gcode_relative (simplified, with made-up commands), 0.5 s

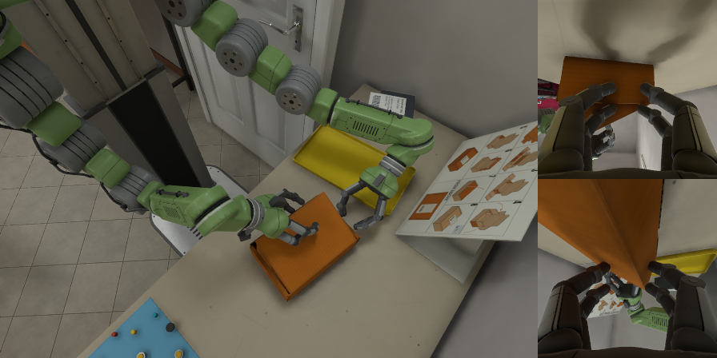R 549 58 933, 36 63 -69, -91 40 -11, 51, tips 19 -31 147, 18 36 146, -18 35 147, -18 -35 147. L 631 164 871, -1 -83 -55, 100 -2 0, 32, tips 19 25 146, 18 -24 146, -18 -24 147, -18 24 147. Base. Camera 688 -170 1578, -36 34 -87, 73 68 -4

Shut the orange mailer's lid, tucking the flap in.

T1 G91 G1 X-5.5 Y1.8 Z26.9 A-1.1 B-16.5 C-3.5 S29.9
T1 M100 (thumb) 0.8 -4.4 0.1
T1 M100 (index) 0.0 -2.2 0.0
T2 G91 G1 X1.6 Y0.2 Z-1.3 A0.0 B0.0 C0.0 S33.0
